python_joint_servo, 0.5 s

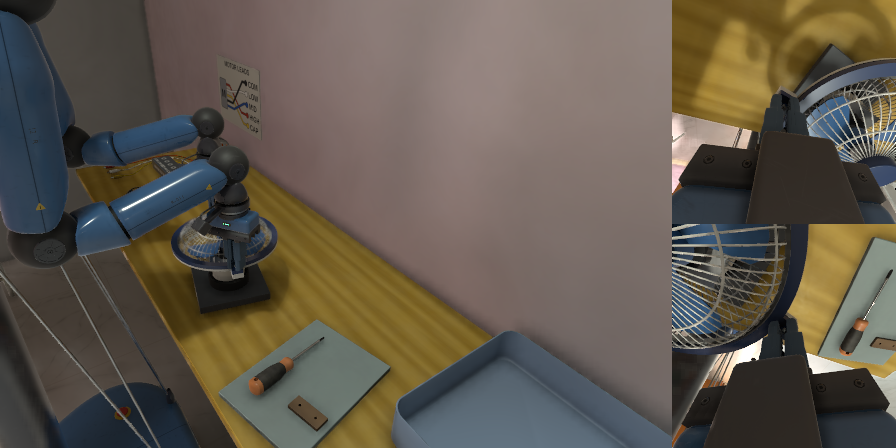R joints 0 -13 119 0 -107 -35, 352 -214 168, 0 0 -100, 58 -82 0, 8. L joints -26 4 102 0 -106 35, 417 48 167, 0 0 -100, 14 -99 0, 8. Torso joints 832. Base. Camera 43 -947 718, 53 68 -50, 80 -59 5
right.servo_j([-0.009, -0.219, 2.086, -0.002, -1.867, -0.607])
right.gripper.move(0.008)
left.servo_j([-0.460, 0.067, 1.788, 0.001, -1.855, 0.604])
left.gripper.move(0.008)
torso.move(0.832)
base.move(0.000, 0.000, 0.000)

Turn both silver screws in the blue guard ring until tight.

right.servo_j([-0.007, -0.219, 2.084, 0.000, -1.867, 0.495])
right.gripper.move(0.007)
left.servo_j([-0.457, 0.069, 1.785, 0.006, -1.857, -0.502])
left.gripper.move(0.007)
